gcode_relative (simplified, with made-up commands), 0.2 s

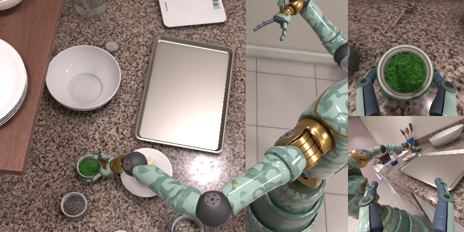R 382 -100 128, -18 98 -10, 91 13 -39, 83, tips 0 -50 96, 0 49 97. L 403 575 18, 61 46 -64, 60 -80 0, 61, tips 0 35 97, 0 -36 97. Camera -59 804 1337, 30 -35 -89, -64 -76 9

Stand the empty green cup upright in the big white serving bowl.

T2 G91 G1 X-1.9 Y-1.3 Z20.1 A0.0 B0.0 C0.0 S46.3
T2 M100 (thumb) 0.0 1.0 0.8
